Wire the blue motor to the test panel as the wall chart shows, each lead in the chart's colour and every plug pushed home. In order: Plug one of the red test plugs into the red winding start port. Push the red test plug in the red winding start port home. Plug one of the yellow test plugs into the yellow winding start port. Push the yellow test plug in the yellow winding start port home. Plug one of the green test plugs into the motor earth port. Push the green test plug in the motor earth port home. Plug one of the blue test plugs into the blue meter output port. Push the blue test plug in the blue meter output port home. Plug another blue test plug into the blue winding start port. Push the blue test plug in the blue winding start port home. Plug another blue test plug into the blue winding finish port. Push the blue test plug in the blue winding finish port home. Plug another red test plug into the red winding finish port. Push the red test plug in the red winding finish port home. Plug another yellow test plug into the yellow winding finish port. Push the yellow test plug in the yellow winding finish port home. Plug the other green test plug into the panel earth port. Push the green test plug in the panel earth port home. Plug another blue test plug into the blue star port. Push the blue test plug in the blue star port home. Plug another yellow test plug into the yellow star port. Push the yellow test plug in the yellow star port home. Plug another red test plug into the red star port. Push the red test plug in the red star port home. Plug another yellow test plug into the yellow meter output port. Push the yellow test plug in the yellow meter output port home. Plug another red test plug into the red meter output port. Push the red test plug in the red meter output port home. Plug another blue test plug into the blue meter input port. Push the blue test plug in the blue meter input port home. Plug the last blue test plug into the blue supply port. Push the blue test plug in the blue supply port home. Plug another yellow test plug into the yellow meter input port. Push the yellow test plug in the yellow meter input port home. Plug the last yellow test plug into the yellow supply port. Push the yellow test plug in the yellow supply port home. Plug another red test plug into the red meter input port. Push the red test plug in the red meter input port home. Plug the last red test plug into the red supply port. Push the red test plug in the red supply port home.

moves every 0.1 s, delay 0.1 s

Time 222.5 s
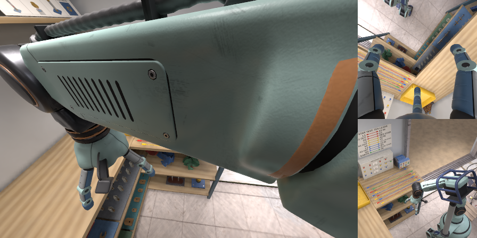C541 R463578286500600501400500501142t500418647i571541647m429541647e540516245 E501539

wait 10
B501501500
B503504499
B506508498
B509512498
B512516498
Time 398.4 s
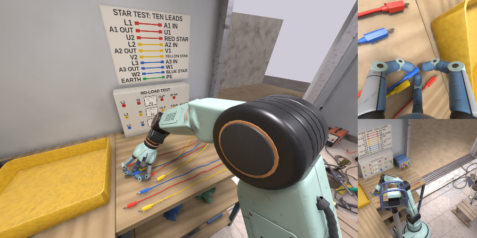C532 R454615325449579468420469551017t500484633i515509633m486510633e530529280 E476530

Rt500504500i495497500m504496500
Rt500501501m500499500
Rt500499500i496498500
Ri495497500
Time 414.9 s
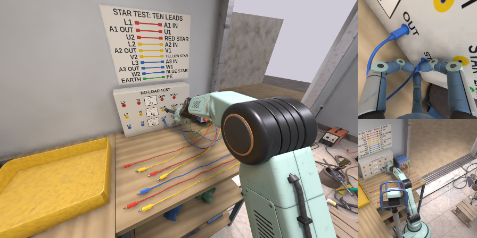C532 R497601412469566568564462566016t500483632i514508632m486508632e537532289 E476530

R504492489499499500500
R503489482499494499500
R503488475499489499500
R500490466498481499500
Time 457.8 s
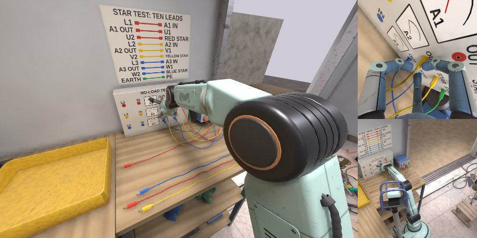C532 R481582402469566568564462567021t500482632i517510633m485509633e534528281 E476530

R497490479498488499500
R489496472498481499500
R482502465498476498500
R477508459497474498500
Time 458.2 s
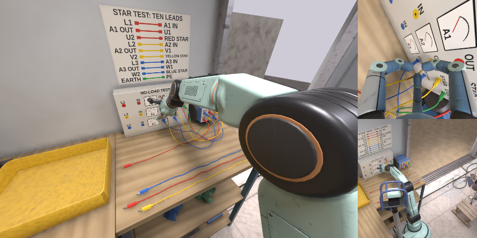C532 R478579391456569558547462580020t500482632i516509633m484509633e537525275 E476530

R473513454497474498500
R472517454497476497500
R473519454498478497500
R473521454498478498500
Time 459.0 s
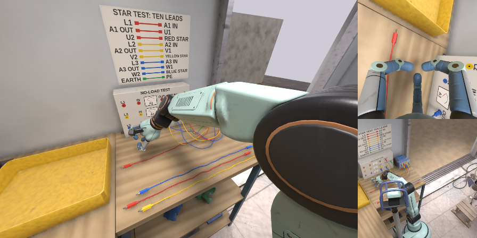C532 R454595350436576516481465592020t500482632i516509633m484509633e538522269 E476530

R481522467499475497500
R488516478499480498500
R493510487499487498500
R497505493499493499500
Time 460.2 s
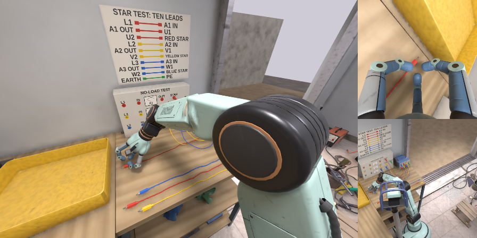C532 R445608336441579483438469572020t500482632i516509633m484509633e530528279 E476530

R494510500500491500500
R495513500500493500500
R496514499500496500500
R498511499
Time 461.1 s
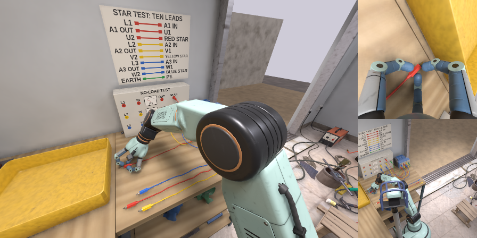C532 R442615335444579476429469563019t500483632i516509633m485510633e525533285 E476530

Rt500504501i496497500m504496500
hold
Rt500504501i496497500m504497500
Rt500504500i496498500m504497500
Rt500499500i496498500m500499500
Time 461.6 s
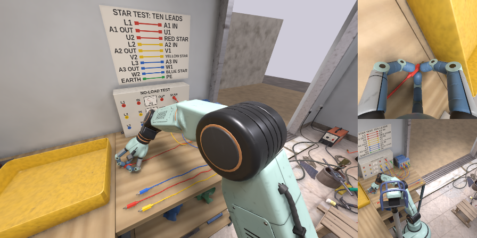C532 R442615335444579476429469563012t500486633i512507633m488508633e525533285 E476530

Ri496498500
Ri496497500m499499499
Ri498499500
Rt500502499i497499498m503497498
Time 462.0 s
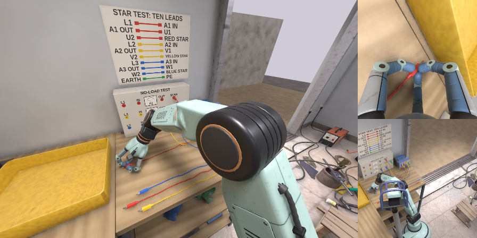C532 R442615335444579476429469563009t500486632i509505633m489508633e525533285 E476530

Rt500504498i496498497m505496497
hold
R500499500
R500494500
R503484501i499500500
R506476502i501501501m504496497
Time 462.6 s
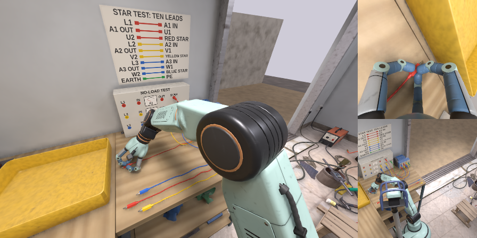C532 R442614335444579476429469563007t500486633i506503631m489508633e525533285 E476530

R506475503
R505479503
R503489502m503495497
R501497501
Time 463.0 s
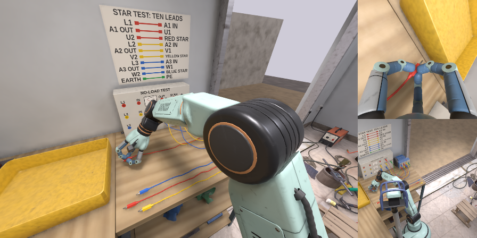C532 R445604336444579476429469563007t500486633i507504631m490508633e528531282 E476530

hold
hold
hold
hold
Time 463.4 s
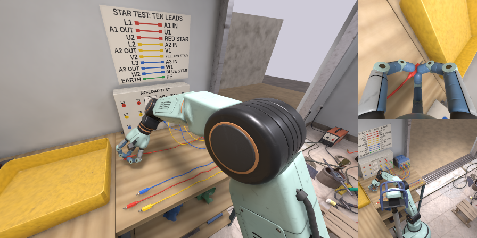C532 R445603337444579476429469563007t500486633i507504631m489507633e528531282 E476530

hold
R502497503500504500500
R505493506500510501500
R509486513500517501500
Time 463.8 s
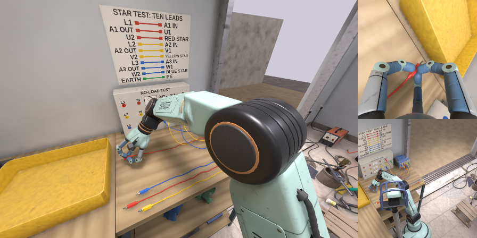C532 R445603337443579477430469565007t500486633i507504631m489507633e528530282 E476530

R513480520500523501500
R518475528500526502500
R522472533500528502500t500504497i500499501m504495496
R524470537500528502500m505494495
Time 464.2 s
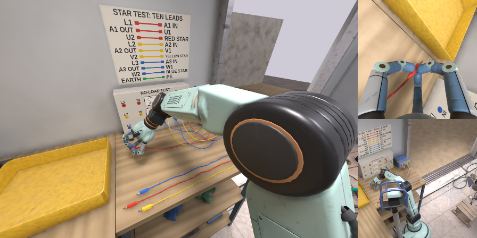C532 R451595346437578496455468583007t500486633i507504631m489507633e534526276 E476530

R525469538501526502500
R526470539501525501500
R526471539501524501500
R526471540501525502500
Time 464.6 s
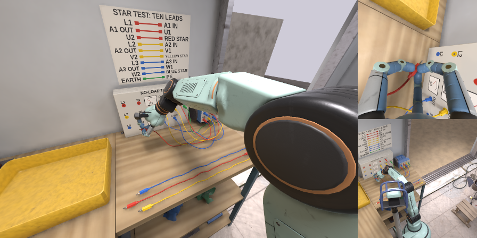C532 R462581363438576521492467594007t500486633i507504632m489507633e538523272 E476530

R527472540501526502500
R527476539502527501500
R526478538502528501500
R522484534502528501500
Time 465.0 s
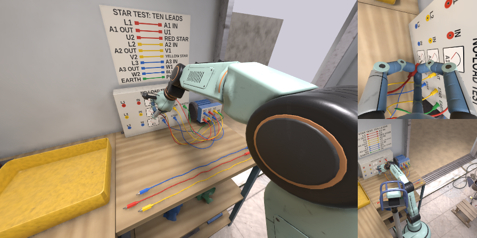C532 R474569381449574544529466590007t500486633i507504632m489507633e538524273 E476530

R518490530502528501500
R510496525502523500500
R504500520502517500500
R500502515501510500500
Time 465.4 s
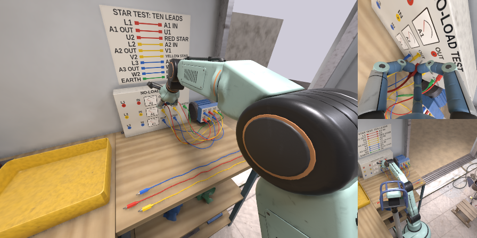C532 R482564395469572562561466571007t500486633i507504632m489507633e536526277 E476530

R497501509m504495496
R498501504501501499500t500503498i500501500m503495497
hold
R500500500
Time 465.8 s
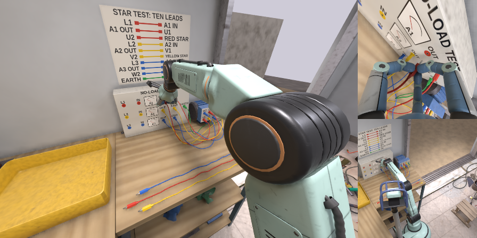C532 R482564400475571565568465565007t500486633i507504632m489507633e534528280 E476530

hold
R499501501
R497501505
R496502509501499501500
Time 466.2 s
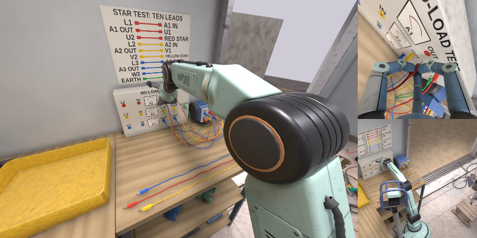C532 R482565400475571566568464564008t500486633i507504632m489507633e534528280 E476530

R495503511501498501500
R495501511
R495500510501499500500
R496500507
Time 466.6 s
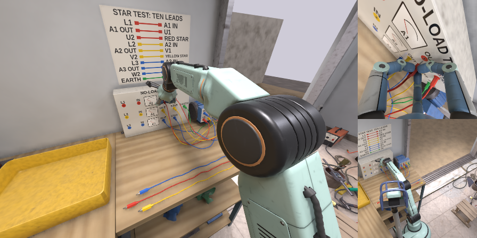C532 R480565404473570566567464565008t500486633i507504632m489507633e532530284 E476530

hold
hold
R500500501t500504497i501499500m504496496
hold
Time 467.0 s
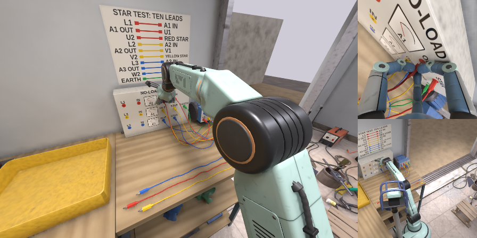C532 R479565406473570566566464565008t500486633i507504632m489507633e532532286 E476530

R500500501501500501500t500505497i499498500m506495495
R499499500504500502500t500509495i495496497m510493492
R499498500508499503500t500512492i490494493m514490488
R499499501509499504500i492495494m513491489
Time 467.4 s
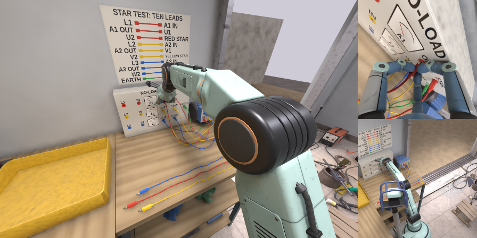C532 R479565406472568568567463564007t500486633i507503632m489507633e532531285 E476530

R500499502507499503500t500512491i492495494m515489486
R499499504505499502500i495497497
R498499505
R498500504500500500500i496498498
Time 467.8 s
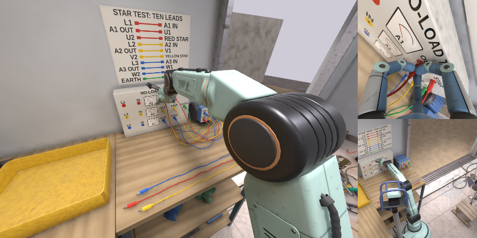C532 R479564407468559574568459561005t500486633i504501629m488507633e534528281 E476530

hold
hold
R500500501t500509493i497499499m512491490
Rt500503498i499499500m504497497
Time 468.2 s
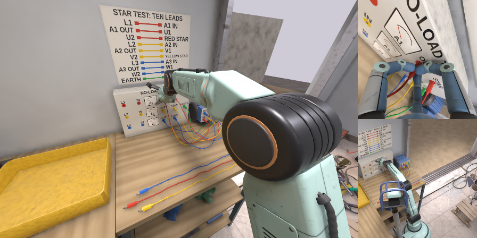C532 R479564407468559574568459561005t500486633i504501629m488507633e534528281 E476530

R500500500t500499500i501501500m499500500
R501500498t500497500i503502500m497502500
R502502495497500499500t500494500i505503500m495503500
R503503493495499497500i509505502
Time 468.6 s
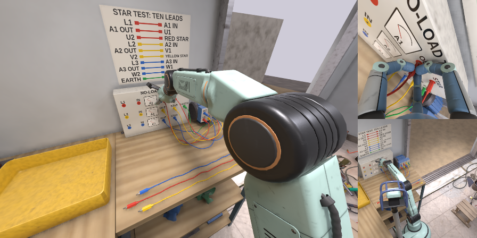C532 R479564407468559574568460562008t500484633i505502629m487508633e534528281 E476530

R503503493494498497500t500499500i508505503m498501500
R503503493494498497500i506504503
R502502495i504503502
hold
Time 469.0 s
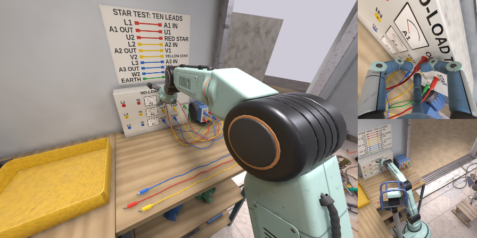C532 R480566403469566568564462566019t500482633i513507632m484509633e534528281 E476530

hold
Rm501500499
Rt500506499i496498500m505497499
hold
Rt500505500i496498500
Rt500504500i496498500m504497500
